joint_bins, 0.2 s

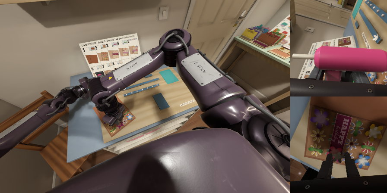R joints 97 6 -108 103 -72 3 148, 373 35 54, 0 0 -100, 61 -79 0, 24. L joints 60 45 -83 79 -1 33 -15, 641 55 143, 39 -91 -11, -21 3 -98, 48. Torso joints 699. Base. Head -23 55. Camera 123 -26 599, 53 -22 -82, -38 -92 0

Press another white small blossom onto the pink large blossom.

125 126 129 129 126 125 134 48 128 128 128 127 128 128 128 109 129 128 128 128 128 128
